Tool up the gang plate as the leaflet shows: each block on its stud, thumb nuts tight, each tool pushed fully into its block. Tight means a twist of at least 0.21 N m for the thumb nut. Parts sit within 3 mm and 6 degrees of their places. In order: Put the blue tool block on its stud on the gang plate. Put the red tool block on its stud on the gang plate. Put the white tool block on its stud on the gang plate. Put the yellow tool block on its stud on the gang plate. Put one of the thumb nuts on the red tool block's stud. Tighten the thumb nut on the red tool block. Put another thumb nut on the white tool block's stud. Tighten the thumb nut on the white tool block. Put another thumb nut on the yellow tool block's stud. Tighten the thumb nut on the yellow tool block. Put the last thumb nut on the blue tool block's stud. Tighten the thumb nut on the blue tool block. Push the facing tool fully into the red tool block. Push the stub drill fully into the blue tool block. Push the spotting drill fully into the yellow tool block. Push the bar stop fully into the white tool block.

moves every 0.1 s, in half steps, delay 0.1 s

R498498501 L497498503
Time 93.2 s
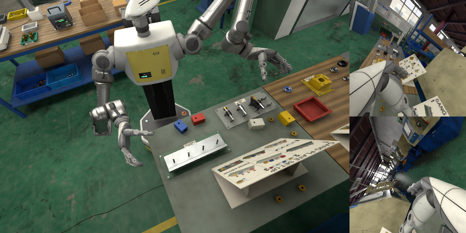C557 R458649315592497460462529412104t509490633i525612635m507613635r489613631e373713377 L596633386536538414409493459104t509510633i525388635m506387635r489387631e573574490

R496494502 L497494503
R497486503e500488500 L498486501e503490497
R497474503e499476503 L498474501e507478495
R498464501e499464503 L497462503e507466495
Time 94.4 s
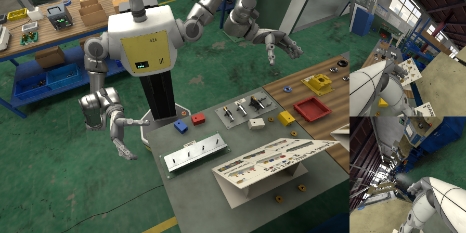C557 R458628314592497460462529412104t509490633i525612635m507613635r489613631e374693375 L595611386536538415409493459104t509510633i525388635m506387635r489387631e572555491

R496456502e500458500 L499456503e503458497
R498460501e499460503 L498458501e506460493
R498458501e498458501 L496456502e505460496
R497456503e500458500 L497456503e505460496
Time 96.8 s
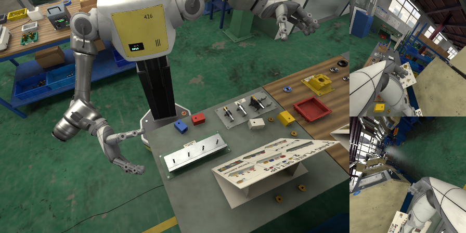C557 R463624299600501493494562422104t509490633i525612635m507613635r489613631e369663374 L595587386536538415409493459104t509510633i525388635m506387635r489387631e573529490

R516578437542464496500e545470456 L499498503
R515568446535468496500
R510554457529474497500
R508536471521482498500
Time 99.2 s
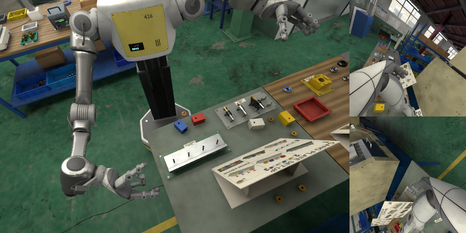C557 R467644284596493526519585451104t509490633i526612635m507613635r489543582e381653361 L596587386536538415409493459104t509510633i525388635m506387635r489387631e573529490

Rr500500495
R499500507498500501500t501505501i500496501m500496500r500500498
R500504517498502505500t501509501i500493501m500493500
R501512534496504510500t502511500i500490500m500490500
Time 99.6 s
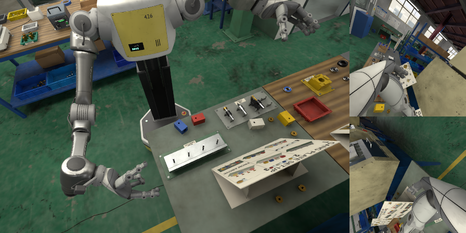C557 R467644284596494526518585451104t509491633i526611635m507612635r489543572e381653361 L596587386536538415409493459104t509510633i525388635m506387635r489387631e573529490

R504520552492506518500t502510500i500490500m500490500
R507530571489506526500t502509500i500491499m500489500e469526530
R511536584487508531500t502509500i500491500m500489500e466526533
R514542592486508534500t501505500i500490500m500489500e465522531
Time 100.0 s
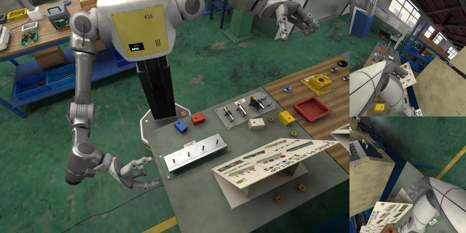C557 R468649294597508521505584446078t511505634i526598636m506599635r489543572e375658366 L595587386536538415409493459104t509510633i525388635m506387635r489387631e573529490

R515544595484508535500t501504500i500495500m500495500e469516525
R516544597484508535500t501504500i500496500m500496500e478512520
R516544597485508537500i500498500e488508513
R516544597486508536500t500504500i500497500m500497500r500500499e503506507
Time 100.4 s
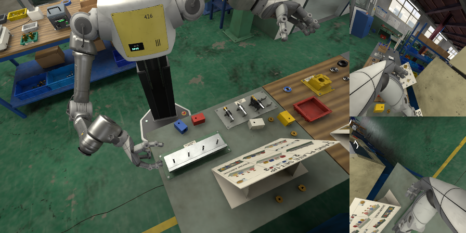C557 R472660313593534511480575437062t512511634i526589635m506589635r489543572e369662372 L596587386536538415409493459104t509510633i525388635m506387635r489387631e573529490

R516546597486508536500t501512499i499492499m500493499r500500497e516508502
R516546597485510538500t500502500i500499500m500499500r501500500e530510499
R518544596485510538500t500498500i500502500m500502500r500500501e536496483
R520544598487508538500e541472457
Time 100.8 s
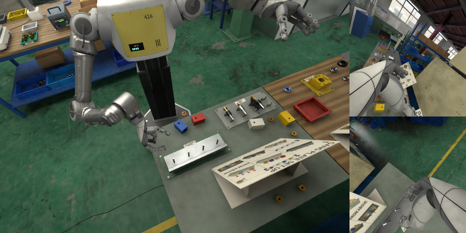C557 R475672336580561498454557432050t513519634i525584635m506585635r490543570e372664373 L596587386536538415409493459104t509510633i525388635m506387635r489387631e573529490

R520546598487508538500e556456441
R517544590486510536500e573454440
R515540580488508533500t500499500e584460451
R515536574491506530500e600434438
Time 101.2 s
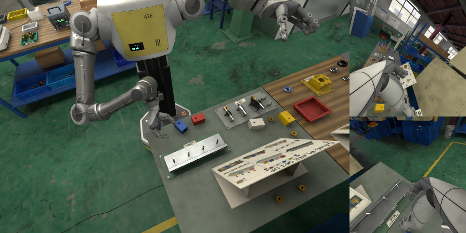C557 R479682355562577485438536431057t513515634i525587635m506588635r489543571e386656363 L596587386536538415409493459104t509510633i525388635m506387635r489387631e574529489

R516536578492506529500e636374410
R514538576491508532500e677346421
R512538571489508532500e692366467
R511534569489508532500e675410511
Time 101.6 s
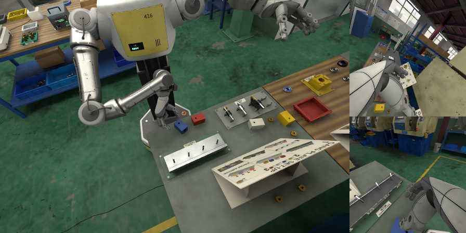C557 R482690369548585477430521432057t513514634i525587635m506588635r489543571e409637350 L595587386536538415409493459104t509510633i525388635m506387635r489387631e574529489

R507528560492508529500e639448534
R505520543496506521500e593472533
R502512525497504514500e555486523
R500504511e524494512
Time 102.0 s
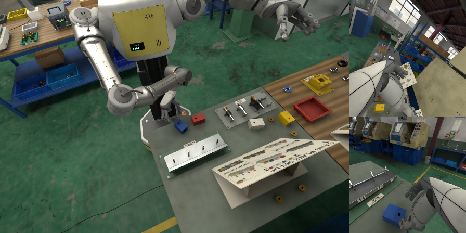C557 R483697381530590468424502435057t513514634i525587635m506588635r489543571e440624356 L596587386536538415409493459104t509510633i525388635m506387635r489387631e573529490

Re508496503
hold
hold
hold
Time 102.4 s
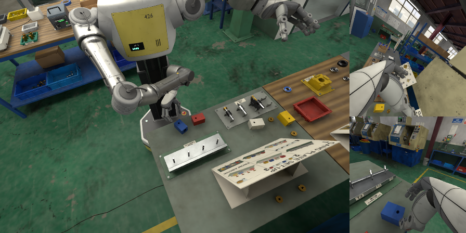C557 R483697382527591467424500435057t513514634i525587635m506588635r489543571e441623356 L596587386536538415409493459104t509510633i525388635m506387635r489387631e574529489

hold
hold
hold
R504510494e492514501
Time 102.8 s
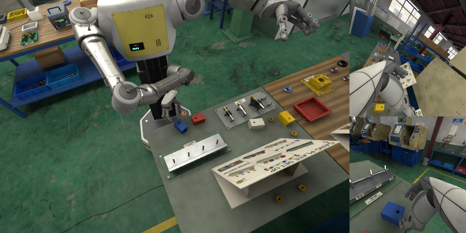C557 R484697382527591468424500435057t513514634i525587635m506588635r489543571e441623356 L596587386536538415409493459104t509510633i525388635m506387635r489387631e573529490

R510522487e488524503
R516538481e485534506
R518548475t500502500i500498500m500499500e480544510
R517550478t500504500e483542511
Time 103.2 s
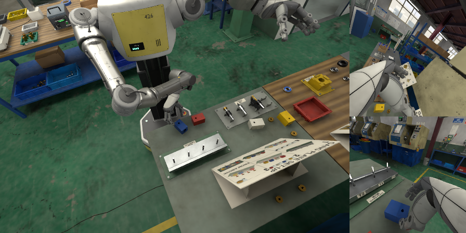C557 R487704378527591468424500435057t513514634i525587635m506588635r489543571e439628357 L596587386536538415409493459104t509510633i525388635m506387635r489387631e573529490

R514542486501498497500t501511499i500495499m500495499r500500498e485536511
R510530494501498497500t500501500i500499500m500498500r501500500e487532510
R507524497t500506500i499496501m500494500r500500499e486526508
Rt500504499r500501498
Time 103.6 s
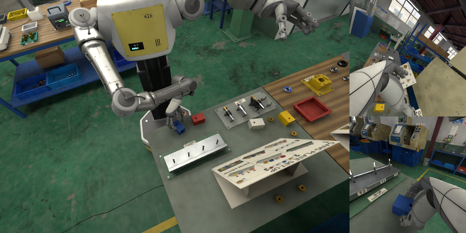C557 R488709375526590466423498436051t514520634i526585634m507590635r490543571e436636359 L595587387536538414409493459104t509510633i525388635m506387635r489387631e574529489

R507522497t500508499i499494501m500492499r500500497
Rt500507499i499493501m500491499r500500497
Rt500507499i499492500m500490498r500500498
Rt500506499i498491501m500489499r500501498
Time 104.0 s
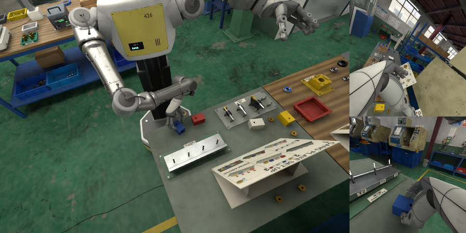C557 R488709375525590465423496436042t515528633i527584634m507588635r489544567e436636360 L595587386536538414409493459104t509510633i525388635m506387635r489387631e574529489

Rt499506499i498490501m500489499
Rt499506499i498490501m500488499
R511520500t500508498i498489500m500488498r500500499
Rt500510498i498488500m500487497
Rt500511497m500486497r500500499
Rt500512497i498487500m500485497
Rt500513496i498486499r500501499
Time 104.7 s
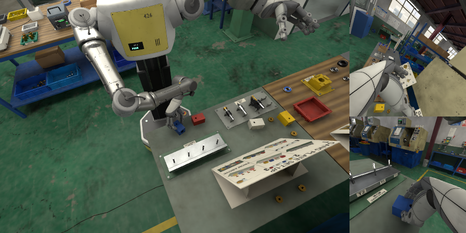C557 R488709375525590464423496436037t516531633i527582634m507586636r489545564e436636360 L595587386536538414409493459104t509510633i525388635m506387635r489387631e574529489

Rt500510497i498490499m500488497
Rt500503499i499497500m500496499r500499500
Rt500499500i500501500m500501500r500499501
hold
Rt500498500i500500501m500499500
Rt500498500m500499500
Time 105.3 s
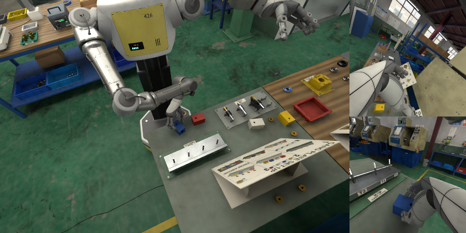C557 R488710375525590465423497436041t515531632i528586633m507591636r489544565e436637360 L596587386536538414409493459104t509510633i525388635m506387635r489387631e574529489

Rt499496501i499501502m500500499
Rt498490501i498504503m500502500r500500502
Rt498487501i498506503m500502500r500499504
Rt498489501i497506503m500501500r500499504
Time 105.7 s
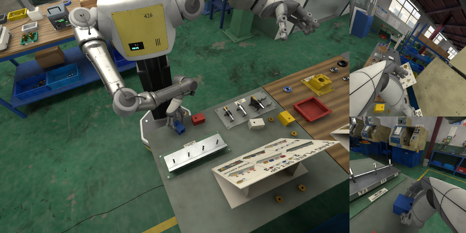C557 R489709375526590465423497436050t514524633i527587633m507593636r489544566e436637360 L595587387536538414409493459104t509510633i525388635m506387635r489387631e574529489

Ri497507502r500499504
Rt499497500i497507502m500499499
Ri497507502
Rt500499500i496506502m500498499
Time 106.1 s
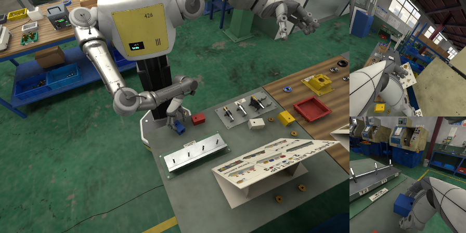C557 R489709376526590465424496436062t513515634i527590635m507595635r490543571e437636360 L596587387536538414409493459104t509510633i525388635m506387635r489387631e574529489

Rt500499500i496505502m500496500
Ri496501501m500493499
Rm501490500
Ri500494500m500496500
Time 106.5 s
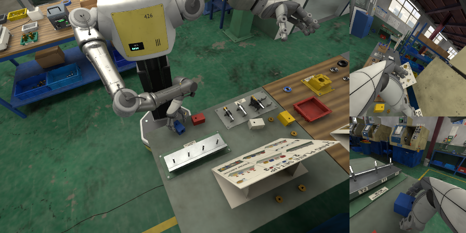C557 R489712374526590466424498435064t513514634i523596636m507593635r490543571e436637360 L596587386536538415409493459104t509510633i525388635m506387635r489387631e574529489

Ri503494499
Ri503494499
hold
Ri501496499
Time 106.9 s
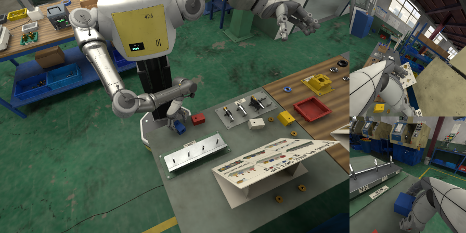C557 R489712375528591468424500435061t513514634i526591636m507592635r490543571e435637360 L595587386536538415409493459104t509510633i525388635m506387635r489387631e573529490

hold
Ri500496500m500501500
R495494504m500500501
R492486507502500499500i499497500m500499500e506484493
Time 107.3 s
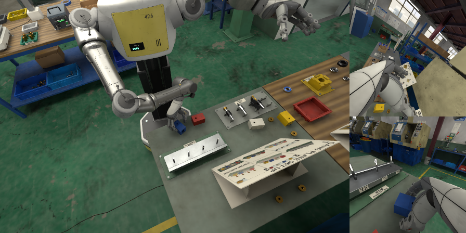C557 R489712375528591468424500435060t513514634i526589635m507592635r490543571e435637359 L596587386536538415409493459104t509510633i525388635m506387635r489387631e573529490

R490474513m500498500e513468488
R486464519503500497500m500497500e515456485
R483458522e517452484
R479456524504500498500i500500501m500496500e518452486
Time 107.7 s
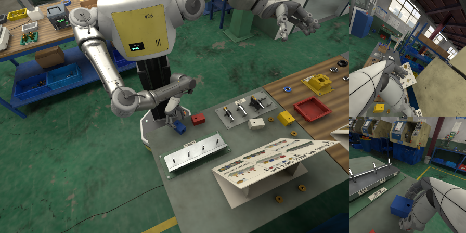C557 R487706378529591470424503435058t513514634i525587635m507590636r490543571e437631357 L596587386536538415409493459104t509510633i525388635m506387635r489387631e573529490

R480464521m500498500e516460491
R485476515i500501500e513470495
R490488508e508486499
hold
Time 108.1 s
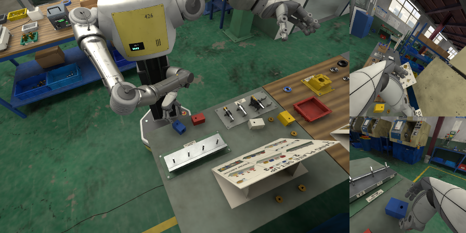C557 R484700381530591471424504435057t513514634i525587636m507587636r490543571e440623355 L596587386536538415409493459104t509510633i525388635m506387635r489387631e573529490

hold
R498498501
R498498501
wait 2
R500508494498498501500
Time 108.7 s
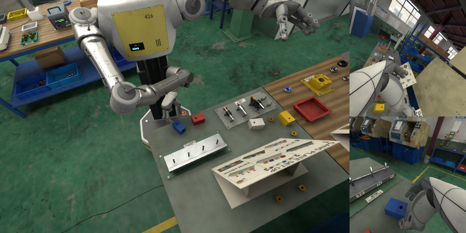C557 R484699381529591471424504435057t513514634i525588635m507587636r490543571e440623355 L596587386536538415409493459104t509510633i525388635m506387635r489387631e573529490

R500518485496496502500
R504532477494496502500
R506542472494496502500t500502500i500498500m500498500e491524506
R508542477t500504500e488532507
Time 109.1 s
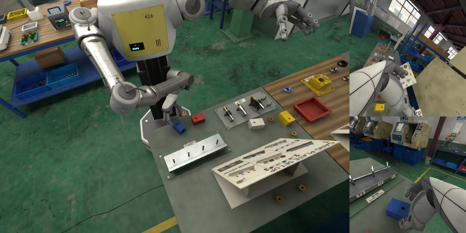C557 R485703378529591469425501433057t513514634i525588635m507587636r490543571e441623355 L596587386536538415409493459104t509510633i525388635m506387635r489387631e573529490

R507536484t501510499i500495500m500495499r500501498e486534508
R506524493t500502500i500499500m500499500r500501500e492524507
R503514497t500498500m500501500r500500501
Ri500502500
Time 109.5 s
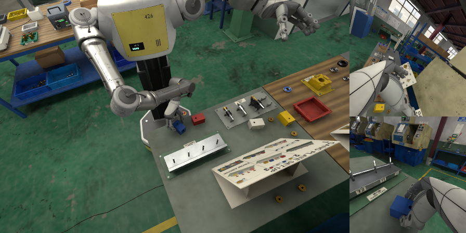C557 R487711374528591469426500433047t514521634i525584635m507584635r489544570e438629357 L596587386536538415409493459104t509510633i525388635m506387635r489387631e573529490

hold
Rt500501500i500498500m500498500
Rt501505500i500495500m500495500
hold
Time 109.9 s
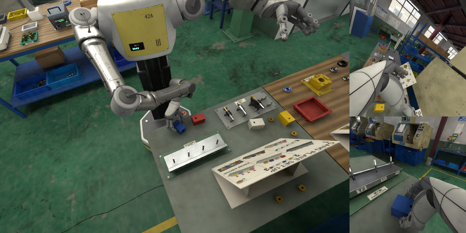C557 R487712374529590469426500433051t513517634i525584635m507584635r490543571e438630357 L596587386536538415409493459104t509510633i525388635m506387635r489387631e573529490

Rt501504500i500495500m500495500
Rt501503500i500495500m500495500
Rt500503500i500495500m500495500
Rt500504499i500498499m500497499
Rt501518496i499492498m500492497r500500497
Rt503531491i498486496m500486494
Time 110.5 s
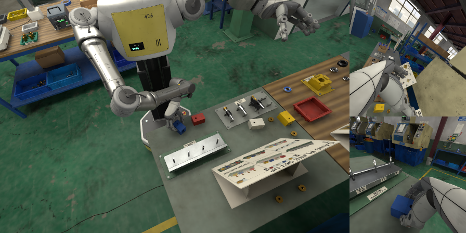C557 R487712374529590469426500433041t514522634i526579635m507579636r490543571e438630357 L596587386536538415409493459104t509510633i525388635m506387635r489387631e573529490

Rt503534489i498483496m500483494r500500497
Rt503534489i498482496m499482494r500500497
Rt503533489r500500497
R498492501500498500500t503533489r500500497
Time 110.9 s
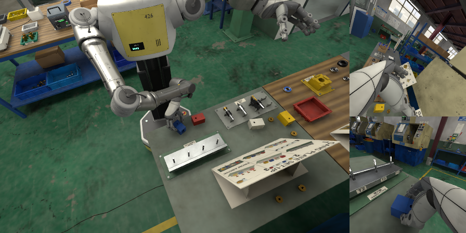C557 R487712374529590469426500433038t514524634i525578635m507578635r490543567e438630357 L596587386536538415409493459104t509510633i525388635m506387635r489387631e573529490

R497484499500494500500t503533489r500500497
R499472492500482500500t503534489m500483494r500501497e510450483
R501464482500468500500t503534489r500501497e511422474
R501460471500454500500t503534489
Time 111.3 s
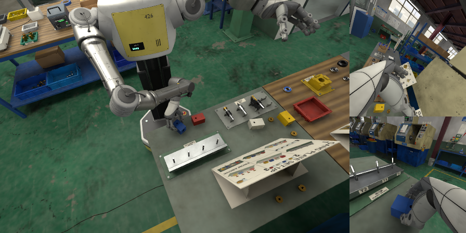C557 R487709373531591471431500428038t514524634i525578635m506578635r490544564e439625355 L596587386536538415409493459104t509510633i525388635m506387635r489387631e573529490

R502462467500444500500t503534489r500501498
R503464464500438500500t503534489e457422459
R505464464500436500500t503534489r499501499e450422462
R504464462500436500500t503534489r499502499
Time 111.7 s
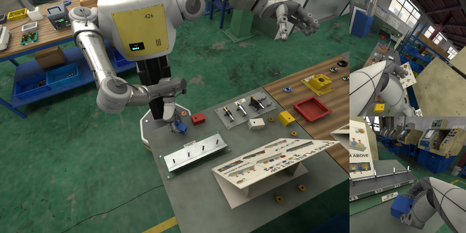C557 R489702366540591487469500405038t514524634i525578635m507578635r489545561e432604346 L596587386535538414409493459104t509510633i525388635m506387635r489387631e573529490

R506464463500438500500t503534489
R506464463500438500500t503534489
R508464462499436498500t503534489
R506464463499436498500t503534489
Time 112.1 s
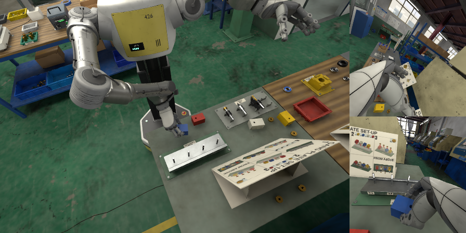C557 R491696359542591504509500400038t514524634i525578635m507578635r489547560e424590342 L596587386536538415409493459104t509510633i525388635m506387635r489387631e573529490

R506464461500436500500t503534489i499483496e435438490
R508462460500438500500t502534489e429458490
R509462459502438499500t502534489e441468494
R509464459501436497500t502534489e468466500
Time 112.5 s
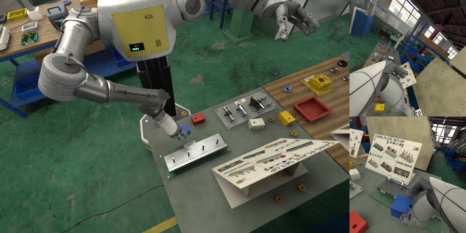C557 R493689352535591522553500415038t514524634i526578635m507578635r489547560e412577340 L596587386535538415409493459104t509510633i525388635m506387635r489387631e573529490

R510464461501436497500t502534489e503460507
R513464462499438498500t503534489e534456514
R515462462499438498500t503534489e565460521
R514464464502436499500t503534489e580470526
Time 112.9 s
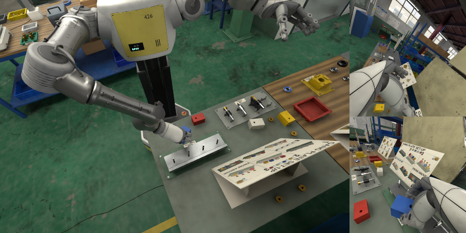C557 R495682345521591536586500449038t514524634i526578635m507578635r489547560e411568341 L596587386536538415409493459104t509510633i525388635m506387635r489387631e573528490

R513464462502436499500t503534489e589486528
R512472465500438500500t503534489e583514522
R514482466500438500500t503534489e571542516
R512498467500440500500t503534489e565570510
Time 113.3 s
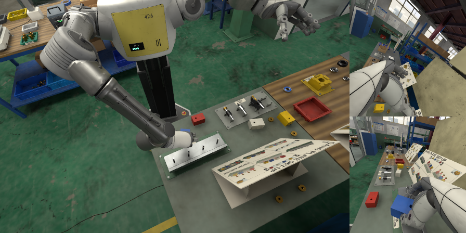C557 R497676337503591542600500493038t514524634i526578635m507578635r489547560e427565346 L596587386536538415409493459104t509510633i525388635m506387635r489387631e573529490

R509514470500444500500t503534489e565590512
R507524480500456500500t503534489e560588519
R506526489500470500500t503534489e547578520
R503520497500486500500t503534489e529554512 Le508500493
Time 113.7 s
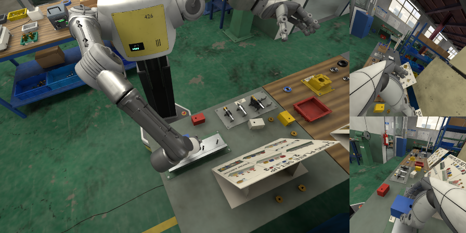C557 R498679330486590540594500533038t514524634i526578635m507578635r489547560e440580349 L596587386536538415409493459104t509510633i525388635m506387635r489387631e573529490

R498512501500496500500t503534489
R495504504t503534489
Rt503534489
Rt503534489
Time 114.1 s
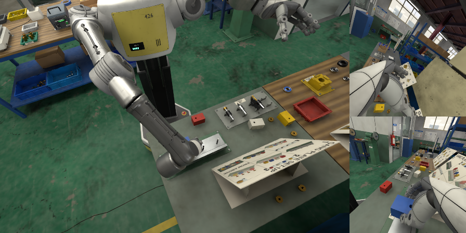C557 R499682330483590540592500540038t514524634i526578635m507578635r489547560e444587350 L596587386536538415409493459104t509510633i525388635m506387635r489387631e573528490

Rt503534489
Rt503534489
Rt503534489
Rt503534489
Rt503534489
Rt503534489
R498500501t503534489
R498504501501502502500t503534489
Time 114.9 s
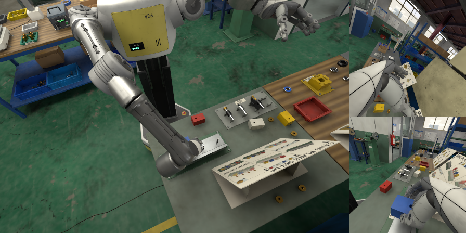C557 R499682330483590539592500539038t514524634i526578635m507578635r489547560e443586350 L596587386536538415409493459104t509510633i525388635m506387635r489387631e573528490

R498506501t503534489
R498504501499502503500t503534489
R499504503t503534489
R497504503t503534489
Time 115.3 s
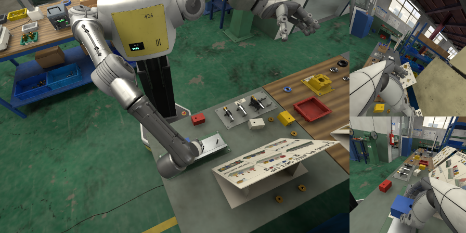C557 R499684329482590540592502538038t514524634i526578635m507578635r489547560e444588351 L596587386536538415409493459104t509510633i525388635m506387635r489387631e573528490

R497504503t503534489
R496504502t503534489
R497506503t503534489
R497508503t503534489
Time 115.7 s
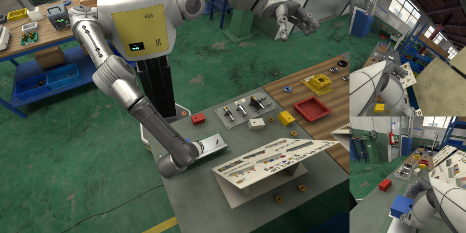C557 R499686329482590540592502538038t514524634i526578635m507578635r489547560e444591351 L596587386536538415409493459104t509510633i525388635m506387635r489387631e573528490

R497508503t503534489
R496506502t503534489
R498506501t503534489
R496506502t503534489
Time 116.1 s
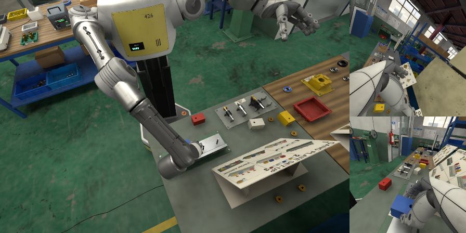C557 R499688329482590540592502538038t514524634i526578635m507578635r489547560e445592351 L596587386536538415409493459104t509510633i525388635m506387635r489387631e573528490

R497508503t503534489
R499508503t504534489
R499506503t504534489
R497506503t504534489
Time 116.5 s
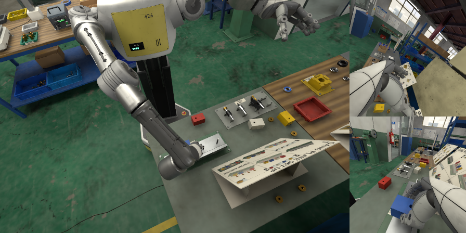C557 R499691329482590540592502538038t514524634i526578635m507578635r489547560e445596352 L596587386536538415409493459104t509510633i525388635m506387635r489387631e573528490

R497506503t504534489
R497508503t504534489
R496506502t504534489m499484495
R496506502t504534489
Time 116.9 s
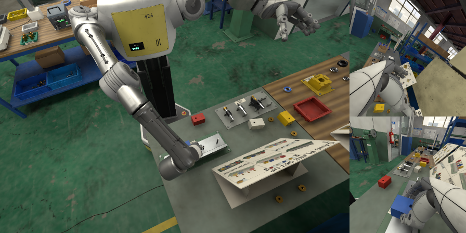C557 R499693329482590540592502538038t514524634i526578635m507578635r489547560e446598352 L596587386536538415409493459104t509510633i525388635m506387635r489387631e573528490

R497506503t504534489
R497508503t504534488m499483494
R497508503t504534488
R497508503t504534488
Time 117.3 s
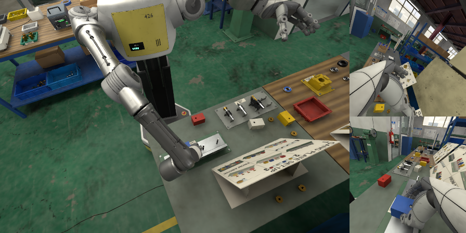C557 R499696329482590540592502538038t514524634i526578635m507578635r489547560e446601353 L596587386536538415409493459104t509510633i525388635m506387635r489387631e573528490

R499506503t504534489
R499506503t504534489
R497506503t504534489
R497508503t504534488
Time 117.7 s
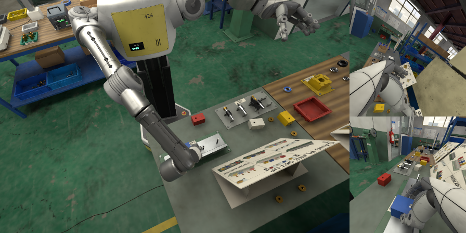C557 R499698329482590540592502538038t514524634i526578635m507578635r489547560e447603354 L596587386536538415409493459104t509510633i525388635m506387635r489387631e573528490

R497506503t504534488
R497504503t504534488
Rt504534488
Rt504534489
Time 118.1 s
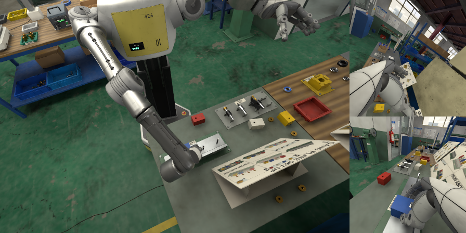C557 R499699329482590540592502538038t514524634i526578635m507578635r489547560e447606354 L596587386536538415409493459104t509510633i525388635m506387635r489387631e573528490

Rt504534489
Rt504534489
R497496503t504534488
Rt504534488
Rt504534488
